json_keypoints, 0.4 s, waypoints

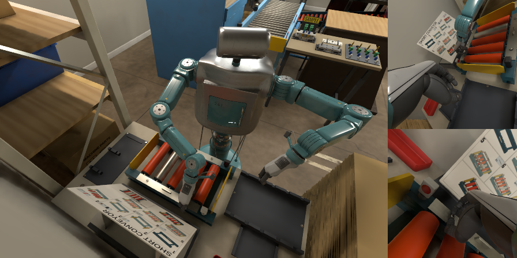R 623 -55 71, 2 0 -100, 99 -17 2, 2, tips 17 35 106, 19 58 108, 7 45 71. L 479 241 247, 0 -1 -100, -71 70 -1, 20, tips 15 -29 125, 21 -64 125, 4 -64 125. Base. Camera 897 58 941, -62 -20 -76, -31 95 1
{"right": {"points": [620.8, -54.9, 191.1, 612.0, -53.3, 71.0, 633.7, -57.0, 71.3], "thumb": [16.9, 34.5, 106.1], "index": [18.6, 58.3, 107.8], "middle": [6.6, 44.7, 71.0]}, "left": {"points": [478.6, 241.6, 367.3, 464.7, 254.7, 247.2, 493.1, 226.5, 247.5], "thumb": [14.9, -29.1, 124.7], "index": [21.3, -63.9, 125.1], "middle": [4.0, -64.3, 125.4]}, "base": [0.0, 0.0, 0.000]}

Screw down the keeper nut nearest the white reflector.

{"right": {"points": [622.1, -55.3, 190.7, 609.8, -52.8, 70.6, 636.4, -57.6, 70.8], "thumb": [14.9, 31.5, 105.4], "index": [21.3, 62.8, 107.2], "middle": [6.6, 44.7, 70.7]}, "left": {"points": [478.7, 241.6, 367.3, 464.6, 254.9, 247.2, 493.4, 226.3, 247.4], "thumb": [14.8, -28.6, 124.3], "index": [21.3, -63.8, 125.1], "middle": [4.0, -64.2, 125.4]}, "base": [0.0, 0.6, 0.000]}
